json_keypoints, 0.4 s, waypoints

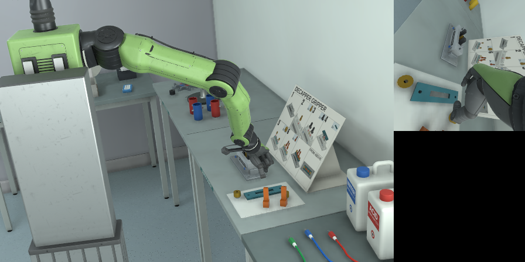R 176 -625 71, -25 -32 -91, 94 -30 -15, 25, tips 16 19 107, 16 75 107, 6 43 72, -10 40 64. Base. Camera -1482 -344 979, 92 -3 -39, -7 -99 -10
{"arm": {"points": [205.1, -586.1, 181.0, 154.3, -618.0, 74.6, 197.0, -631.8, 68.0], "thumb": [16.3, 18.9, 107.3], "index": [16.3, 75.0, 107.5], "middle": [5.9, 43.5, 72.5], "ring": [-9.7, 40.1, 64.4]}, "base": [0.0, 0.0, 0.000]}

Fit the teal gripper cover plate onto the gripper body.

{"arm": {"points": [170.2, -588.5, 171.5, 147.2, -622.1, 56.0, 196.2, -615.6, 54.9], "thumb": [16.3, 16.2, 106.6], "index": [16.0, 78.1, 107.3], "middle": [5.9, 43.6, 74.2], "ring": [-9.7, 40.3, 66.2]}, "base": [-0.1, 0.0, 0.000]}
